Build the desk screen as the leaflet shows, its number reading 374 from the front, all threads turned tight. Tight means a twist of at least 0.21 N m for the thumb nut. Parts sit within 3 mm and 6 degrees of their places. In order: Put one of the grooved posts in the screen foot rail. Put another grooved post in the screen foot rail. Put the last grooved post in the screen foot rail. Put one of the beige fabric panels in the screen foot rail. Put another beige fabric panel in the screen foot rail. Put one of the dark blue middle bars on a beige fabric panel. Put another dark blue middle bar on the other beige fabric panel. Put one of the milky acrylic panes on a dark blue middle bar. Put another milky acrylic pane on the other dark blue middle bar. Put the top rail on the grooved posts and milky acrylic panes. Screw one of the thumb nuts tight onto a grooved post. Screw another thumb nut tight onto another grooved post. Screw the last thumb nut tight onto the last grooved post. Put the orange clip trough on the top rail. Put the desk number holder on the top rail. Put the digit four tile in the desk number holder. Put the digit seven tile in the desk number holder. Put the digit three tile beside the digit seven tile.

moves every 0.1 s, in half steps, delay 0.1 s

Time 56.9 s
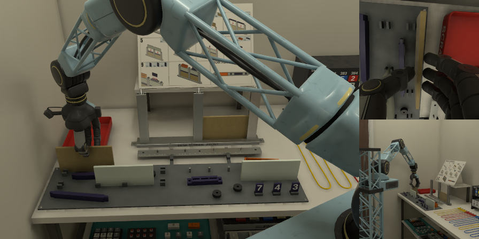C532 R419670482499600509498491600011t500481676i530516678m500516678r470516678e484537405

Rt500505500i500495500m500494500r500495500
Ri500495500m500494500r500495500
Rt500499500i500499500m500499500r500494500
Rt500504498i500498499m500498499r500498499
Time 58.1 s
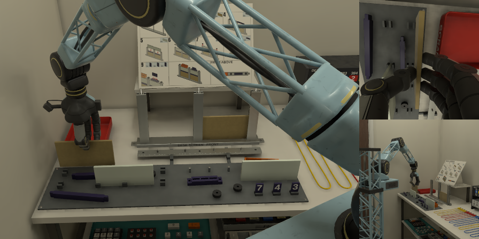C532 R421662482499600509498491600003t500485675i530511678m500511678r470511678e486533404

R569424510
R587426516
R590430519
R592434522
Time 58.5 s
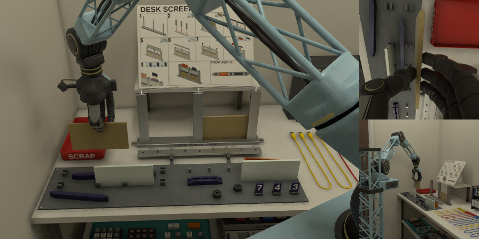C532 R436647485499600509498491600003t500485675i530511678m500511678r470511678e496518402

R589434526
R588432530e550452494
R586430534
R583430537
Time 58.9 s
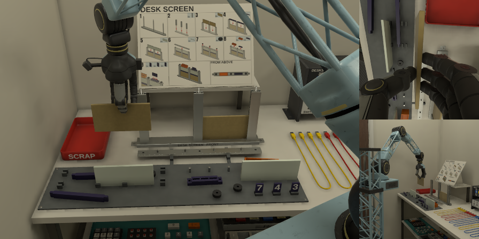C532 R456631491499600509498491600003t500485675i530511678m500511678r470511678e510504401

R582428540
R581428544
R578430548
R575436555
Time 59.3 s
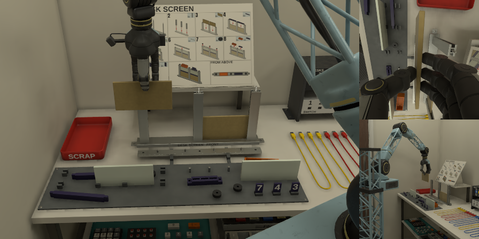C532 R471618499499600509498491600003t500485675i530511678m500511678r470511678e519498401

R572442563
R566462570
R557486574
R539516568
